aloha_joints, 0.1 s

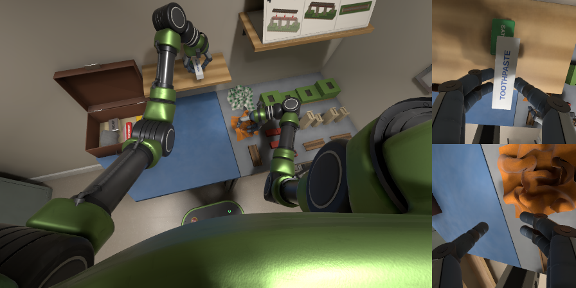R joints 29 5 90 70 -105 90, 489 -258 102, 13 48 -87, -22 -84 -50, 46, tips 0 -32 145, 12 31 147, -12 31 147. L joints -22 47 75 33 -94 119, 689 -85 335, 19 0 -98, 0 -100 0, 26, tips 0 22 145, 12 -21 147, -12 -22 146. Torso joints 696. Base. Camera 93 -17 879, 40 -10 -91, -24 -97 0
[-0.391, 0.815, 1.308, 0.573, -1.641, 2.078, 0.21, 0.000, 0.022, 0.145, 0.012, -0.021, 0.147, -0.012, -0.022, 0.146, 0.511, 0.086, 1.578, 1.230, -1.836, 1.568, 0.37, 0.000, -0.032, 0.145, 0.012, 0.031, 0.147, -0.012, 0.031, 0.147, 0.696, 0.000, 0.000, 0.000]

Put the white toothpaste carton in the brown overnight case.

[-0.308, 0.739, 1.460, 0.616, -1.737, 2.057, 0.09, 0.000, 0.017, 0.144, 0.012, -0.017, 0.146, -0.012, -0.019, 0.146, 0.511, 0.086, 1.578, 1.230, -1.836, 1.567, 0.37, 0.000, -0.032, 0.145, 0.012, 0.031, 0.147, -0.012, 0.031, 0.147, 0.696, 0.000, 0.000, 0.000]
